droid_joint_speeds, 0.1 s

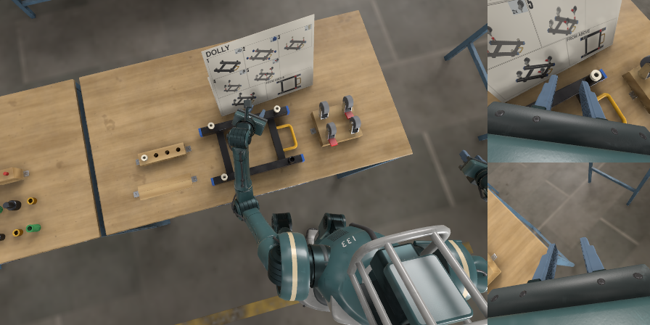R joints 83 100 -72 138 -118 75 62, 393 -421 1060, 64 -25 -73, -36 -93 0, 38. L joints 30 20 9 105 38 -92 162, 572 303 990, 69 -29 -67, -38 -93 1, 37. Torso joints 387. Base. Camera 196 344 1990, 17 0 -98, 2 -100 0

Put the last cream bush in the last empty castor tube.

[0.01, -0.01, 0.02, -0.01, 0.02, 0.02, -0.01, 0.65, -0.19, 0.24, 0.42, 0.07, 0.04, -0.05, 0.07, 0.66, -0.007, 0.000, 0.000, 0.00]
